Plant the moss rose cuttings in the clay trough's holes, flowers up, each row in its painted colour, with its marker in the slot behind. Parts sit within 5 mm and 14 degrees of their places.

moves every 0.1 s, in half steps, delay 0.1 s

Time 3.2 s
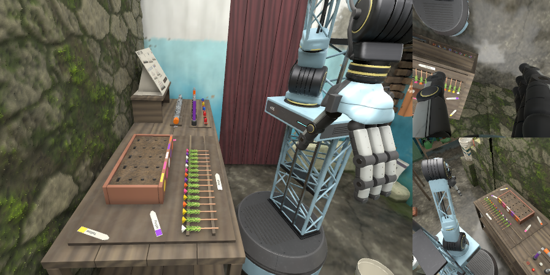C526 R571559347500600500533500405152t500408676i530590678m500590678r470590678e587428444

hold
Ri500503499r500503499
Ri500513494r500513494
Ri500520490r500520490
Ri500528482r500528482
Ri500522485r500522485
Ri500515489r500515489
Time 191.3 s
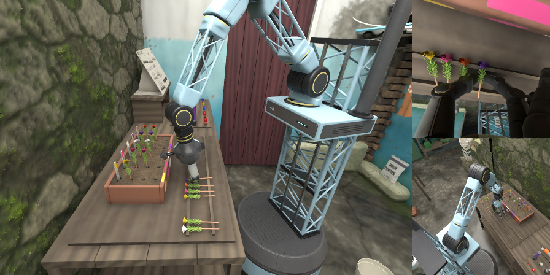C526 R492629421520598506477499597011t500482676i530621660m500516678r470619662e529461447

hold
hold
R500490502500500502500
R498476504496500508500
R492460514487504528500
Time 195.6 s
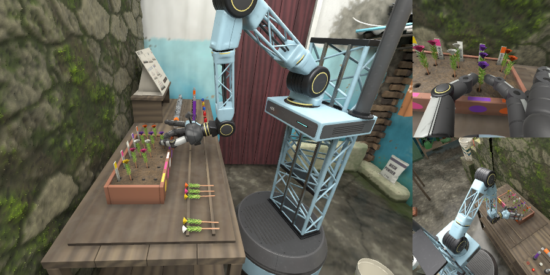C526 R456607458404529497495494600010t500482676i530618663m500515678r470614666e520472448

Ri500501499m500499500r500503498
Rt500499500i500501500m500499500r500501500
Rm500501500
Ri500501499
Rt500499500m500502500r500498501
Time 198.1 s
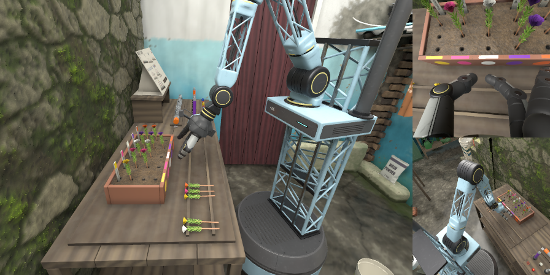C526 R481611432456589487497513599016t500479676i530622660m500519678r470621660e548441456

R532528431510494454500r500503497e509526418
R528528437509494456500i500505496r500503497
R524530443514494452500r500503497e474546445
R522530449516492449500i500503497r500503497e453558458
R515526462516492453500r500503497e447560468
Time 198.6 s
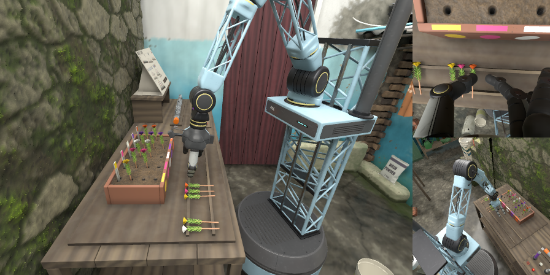C526 R489618416492599494496506600016t500479676i530624657m500519678r470618663e547448442

R507520476513492462500e451556476
R502512488507494476500e466538487
hold
Rr500506495
hold
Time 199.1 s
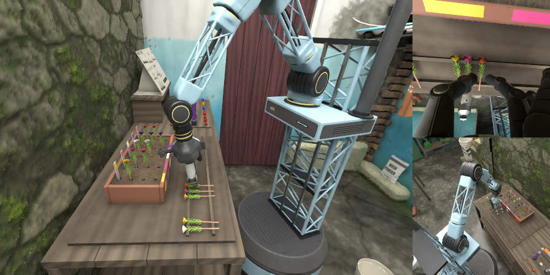C526 R492622411520598504491498600016t500479676i530625657m500519678r470615665e538459436

hold
Rr500505496
R500502502500498500500r500505496
R502508508500488498500r500505496
R502516512500482498500r500504496
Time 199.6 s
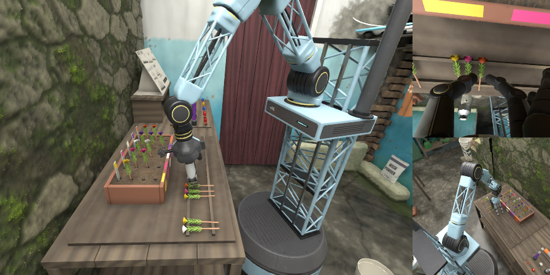C526 R492622411520598504490498599016t500479676i530625657m500519678r470621660e537460436

R502524510500488500500r500503497
R502528504
R500524500500498500500
R500516500
hold
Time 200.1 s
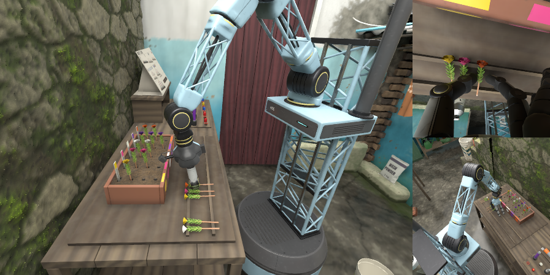C526 R492628412521598505481498598016t500479676i530625657m500519678r470624657e534463435

hold
Rm500499500
Rt500504500m500496500
Rt500501500i500499501m500497499r500499501
Rt500502500i500496504m500497499r500496503
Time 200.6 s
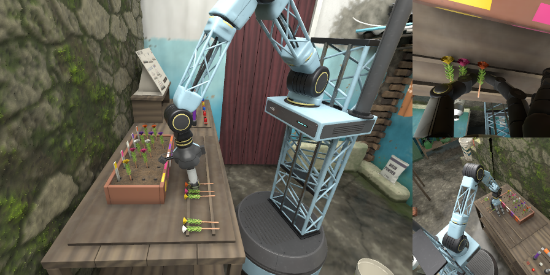C526 R492629412520598505481499598012t500481676i530625657m500517678r470624657e534463435

Rt500502500i500494505m500497499r500494505
Ri500494505r500494505
Ri500497502r500495504
Rt500502499i500497503
Ri500497502
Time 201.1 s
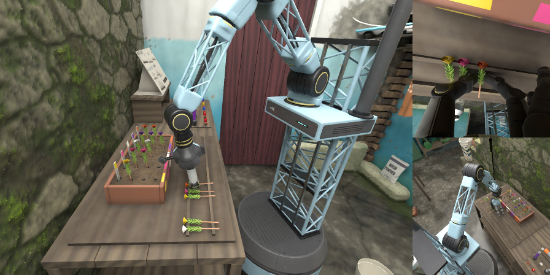C526 R492629412520598505482499598011t500481676i530619662m500516678r470617663e534463435

hold
R498490504i500499501r500499501
R496476508500500502500i500499500
R485456528495498516500
R474442551491496532500i500499500
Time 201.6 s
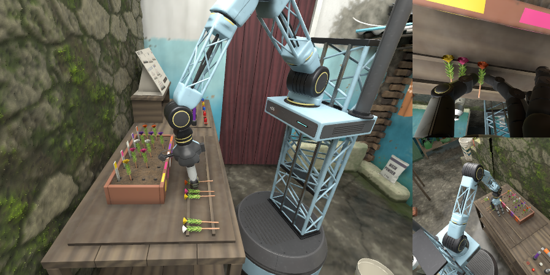C526 R492625414519598505481499598010t500482676i530615665m500516678r470616664e535461436

R464436573488494546500
R459440583486494552500
R453444588488494556500
R449444596490496556500
R447444600490500556500
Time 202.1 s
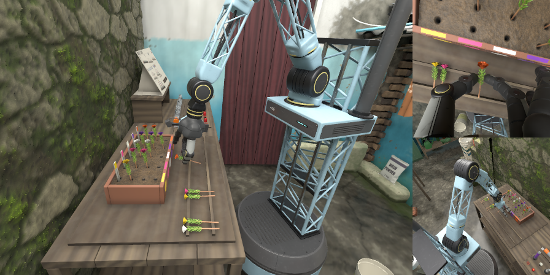C526 R480610434476597494476500597010t500482676i530615664m500516678r470616664e548442452

R445446602492502556500e514470570
R447450600494504556500e502484554
R449456592494506554500e487500540
R451464586494508552500e469514525
R455474577494508552500e450530512
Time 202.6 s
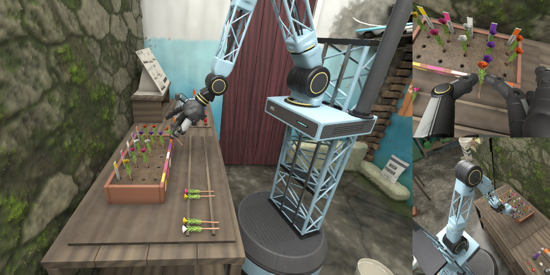C526 R464595461430571490481495598010t500482676i530615664m500516678r470616664e549436470

R460482567494510550500e432546502
R466492555494512548500e418562489
R472500545496512548500
R481510533497510540500
R487516524499508530500
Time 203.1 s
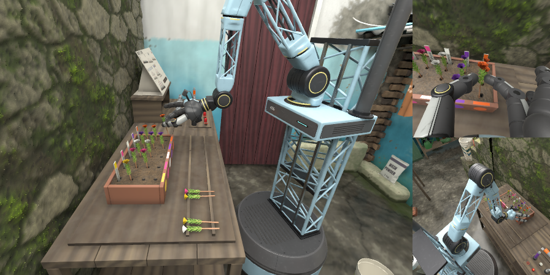C526 R456591474408540494490493599010t500482675i530615664m500516678r470616664e534447470

R494514514499506520500
hold
hold
hold
hold
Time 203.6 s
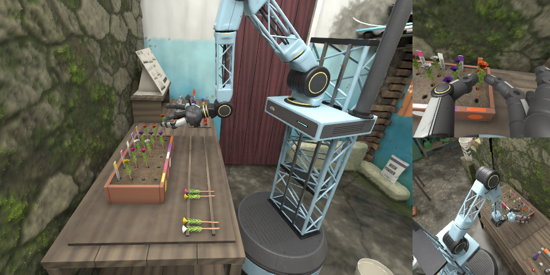C526 R455593477404529497494493600010t500482675i530615664m500516678r470616664e524458467

hold
hold
R498502500
hold
hold
hold
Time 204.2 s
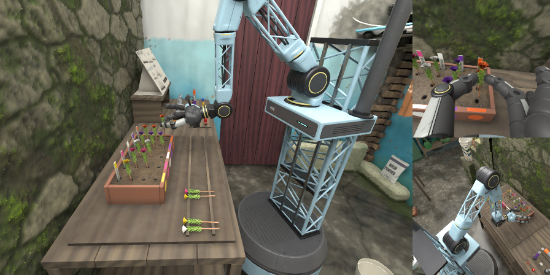C526 R454593477404529497495493600010t500482675i530615664m500516678r470616664e523458467

R502510500496500500500
R504520498494500500500
R504532500
R502538500498498500500
R502544500
R502542500
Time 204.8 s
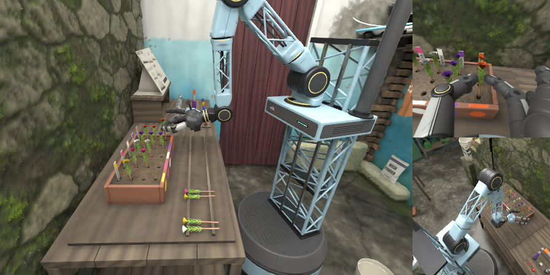C526 R455599477404529496494496600010t500482675i530615664m500516678r470616664e518464467

R502532500
R502520500
R502510502
hold
R500500500
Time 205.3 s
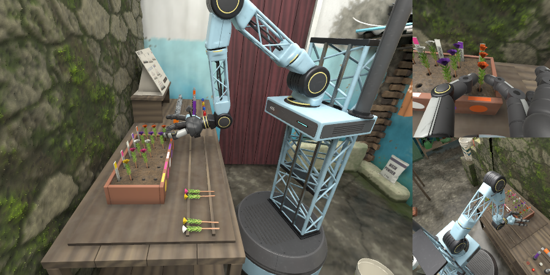C526 R455607477404529495494496600010t500482675i530615664m500516678r470616664e513472467

hold
hold
hold
R500498500
R502498500
hold
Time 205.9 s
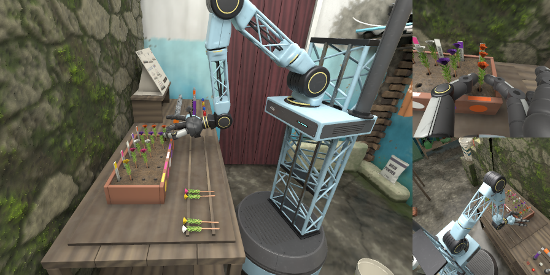C526 R455607477404529495494496600010t500482675i530615664m500516678r470616664e513472467

hold
hold
Rm500499500
Rt500499500m500499500
Rm500501500
hold
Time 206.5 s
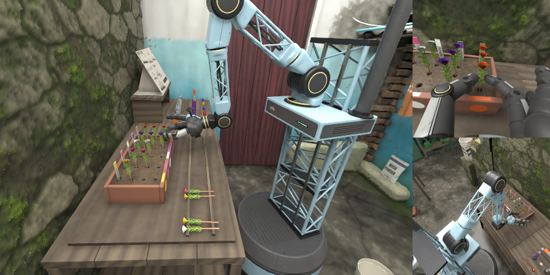C526 R456607477404529495494496600011t500481676i530615664m500516678r470616664e513472467

Rt500499500m500502500
Rt500498500m500502500
Rt500497500m500503500
Rt500497500i500504497m500503500r500504497
Ri500507495r500506495
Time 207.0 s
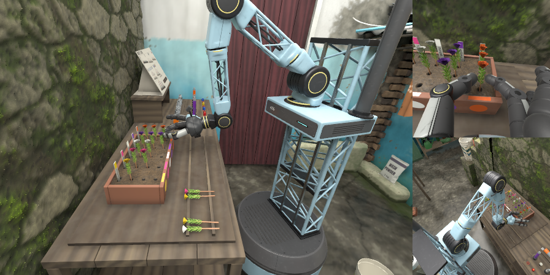C526 R456607477404529495494496600015t500480676i530615664m500518678r470616664e513472467

Ri500507494r500507494
R506498500t500499500i500505496m500501500r500506495
R516494503i500503497e504496492
R528484501498500498500
R538474499496500492500i500502499
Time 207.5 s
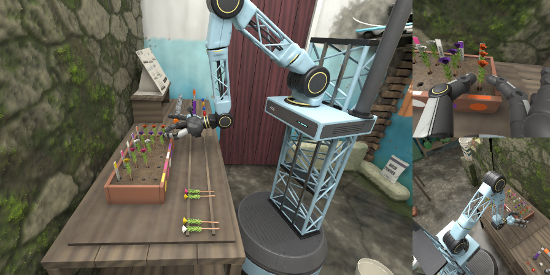C526 R458606477405529495494496600020t500477676i530623658m500521678r470624657e514470466

R536474495493502480500e556428506
R524482487487502468500e576408509
R517492475485500457500t500502500m500498500e585402519
R517498463488500454500i500498502m500497499r500498502e587408523
R520502453490500452500i500499500m500499500r500500499
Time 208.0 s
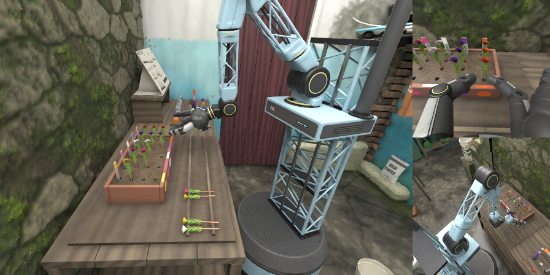C526 R465602474413548492495506600020t500477676i530625657m500521678r470624657e528454469

R522504441492500452500i500499501m500497499r500499501
R524506433494500454500i500500499m500500501r500501499
R527510425498500452500t500502500i500502498m500498500r500502498
R527514415500498452500t500500501i500503497m500501500r500503497
R529516407502494450500t500500501i500505496
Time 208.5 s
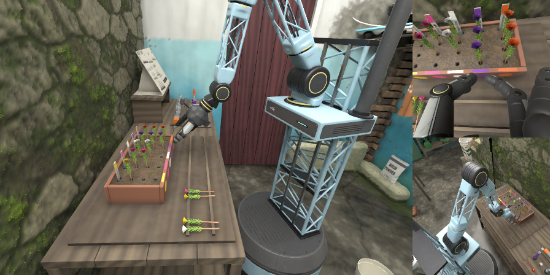C526 R472605456442581489501514599015t500480676i530621660m500518678r470622659e546438469

R531518403504492450500t500499500m500501500r500504496
R534522397508490448500
R534526389510488448500i500501499e478532441
R532526387512486448500e464546439
R530528393516484449500e452560436
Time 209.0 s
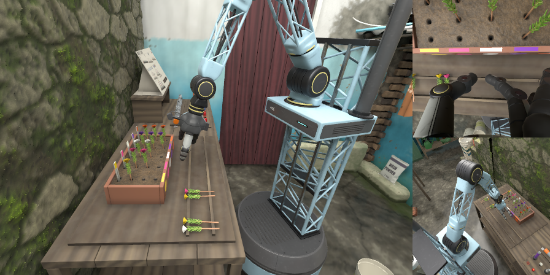C526 R482611429484598491498508600017t500479676i530625656m500519678r470622659e544443456

R530530393516482451500
R532534391513484458500
R534536395511490470500
R531534413507494484500
R524528437
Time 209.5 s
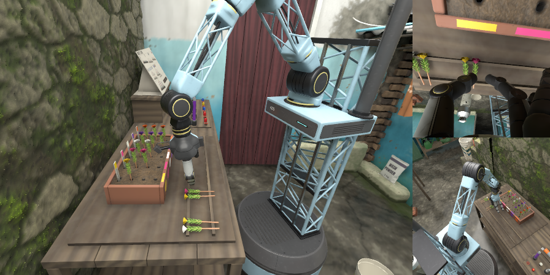C526 R490618404518598504488499599017t500479676i530625656m500519678r470622659e536458441

R511516468
hold
hold
R500500502
R502502500
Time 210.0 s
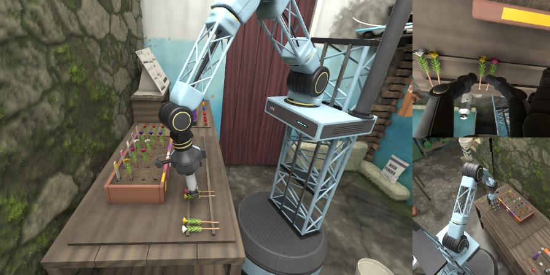C526 R493622395521598505487498599017t500479676i530625657m500519678r470622659e535462435

R502510494498494500500
R500520490498490502500
R500526492500492502500
R502528494
R502522494
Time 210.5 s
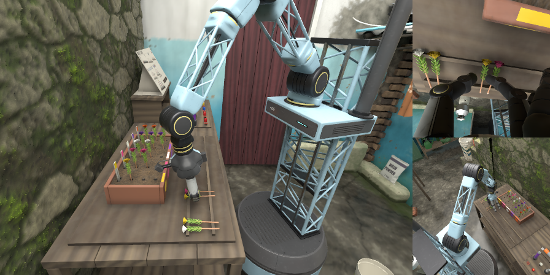C526 R493626393520598505482499598017t500479676i530625657m500519678r470622659e533466432

R500516494
R500506496
R500502498
Rt500501500m500499500r500503498
Rt500504500m500496500
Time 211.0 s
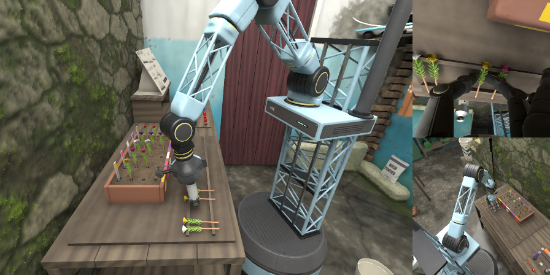C526 R494629392520598505482499598016t500479676i530625657m500519678r470622659e533467431

hold
Rt500504500m500496500
Rt500501499i500497502m500498499r500499501
Ri500496504r500495504
Rt500502499i500494505m500496499r500494505
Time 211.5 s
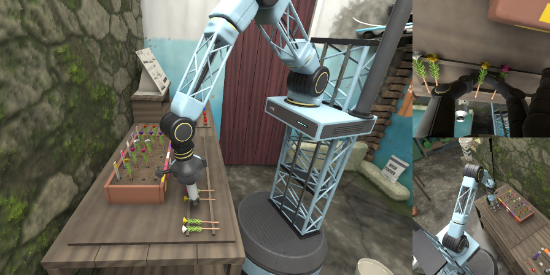C526 R494629392520598505482499598011t500481675i530623658m500516678r470623658e533467431

Ri500494505r500494505
Ri500496503m500497500r500496504
Ri500497503r500497503
Ri500498502m500498499
R500498500r500502499
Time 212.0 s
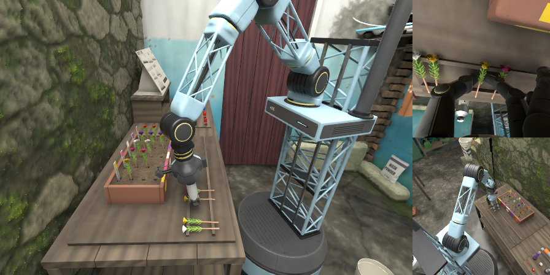C526 R494629392520598505482499598011t500482675i530617663m500516678r470617664e533467431

R500484502498500502500i500501499
R498466502494500508500
R492444506487500520500
R486430508479500533500i500499500
R470420509473500543500
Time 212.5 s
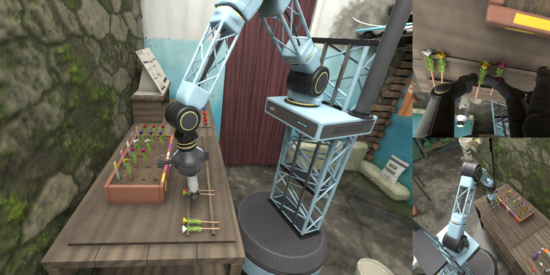C526 R492620393510600498482503598010t500482675i530618663m500516678r470618663e537460435

R451414514468502549500i500498502m500497499
R433416518468502553500
R421424519470504557500
R415436519472504557500i500502499
R415450517478506557500e512492500
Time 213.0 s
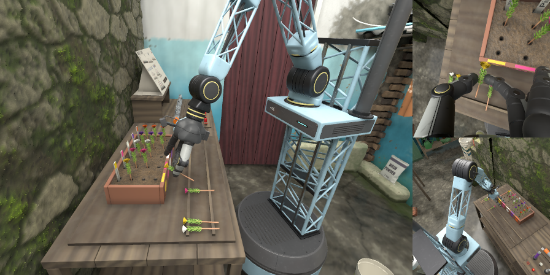C526 R473597397460587470477522595010t500482675i530616664m500516678r470618663e550440454

R417462515484510557500e513508460
R428474507492514560500e504526432
R434486510502518560500e497544412
R444498508510522556500e489558400
R460510503516524553500e484572395
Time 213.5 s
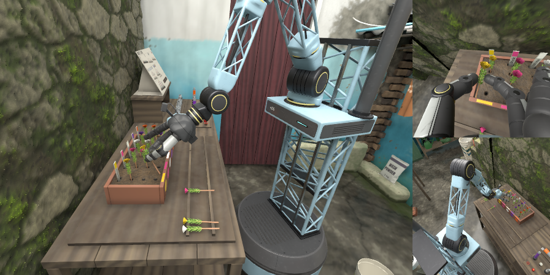C526 R455590400423558472477516596010t500482675i530617664m500516678r470618663e551444443

R472516501520526549500e479582399
R482520499521524541500
R492520500517518531500
R498514498511510518500
hold
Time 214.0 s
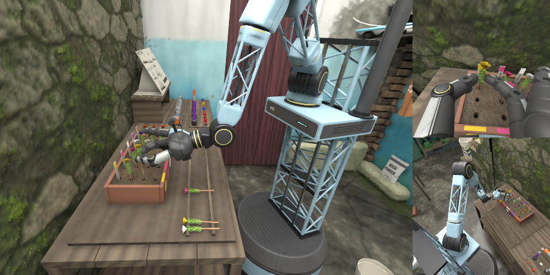C526 R449593401405530495493495600010t500482675i530617664m500516678r470618663e548461421

R500502498500502502500
hold
R500504498502500500500
R498512498508500500500
R498522496514502500500
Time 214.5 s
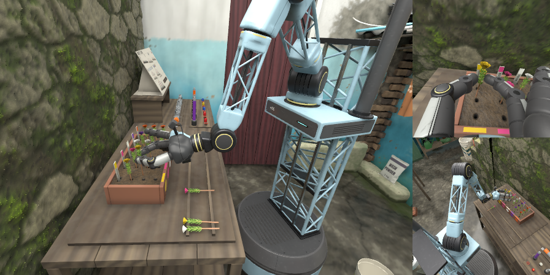C526 R449594400404528497494491599010t500482675i530617664m500516678r470618663e548465417

R500534494512502500500
R500540496508500500500
R500542500
R502542500
R502534500
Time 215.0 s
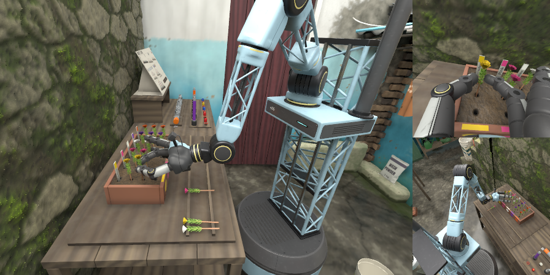C526 R449604400404528499495485599010t500482675i530617664m500516678r470618663e546474411

R502520500
R500510502
R500502500
hold
hold
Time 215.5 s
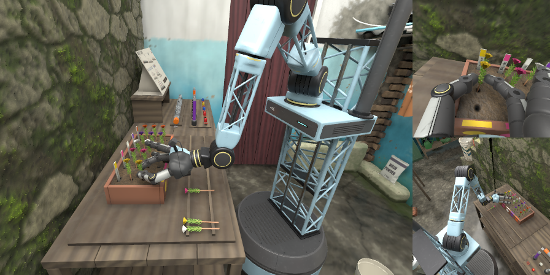C526 R449607400404528499495485599010t500482675i530617664m500516678r470618663e544476410

Rt500501500m500498499r500501499
Ri500501500m500499500
Rt500499500i500501500m500501500r500501500
Rr500501499
Rt500499500m500501500
